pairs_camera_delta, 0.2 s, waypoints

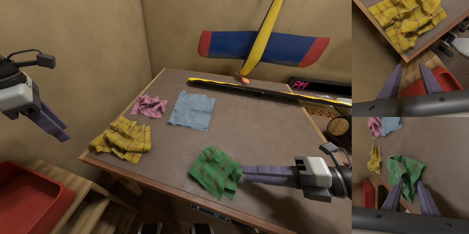R 239 187 384, -76 21 62, 55 72 42, 36. L -352 45 362, 0 71 71, 67 53 -53, 44. Base. Head 0 45. Camera 1230, 0 -71 -71

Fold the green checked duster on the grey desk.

R: position x=-2 y=+2 z=+0 rotation rx=+0.0 ry=+0.0 rz=+0.7 | L: position x=+0 y=+0 z=+0 | base forward=+0 left=+0 turn_left=+0.0 | head pan=+0.1 tilt=+0.0
